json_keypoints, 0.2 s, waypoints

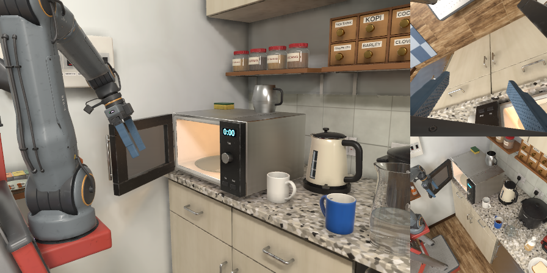R 341 182 206, 32 -25 -92, 61 80 -1, 103. Camera -105 -777 432, 60 78 -18, 79 -61 -2
{"arm": {"points": [302.8, 211.6, 315.6, 303.5, 132.7, 206.2, 378.0, 230.5, 205.3]}}

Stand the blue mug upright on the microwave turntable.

{"arm": {"points": [342.7, 179.6, 306.8, 339.4, 93.8, 199.0, 425.2, 198.6, 198.0]}}
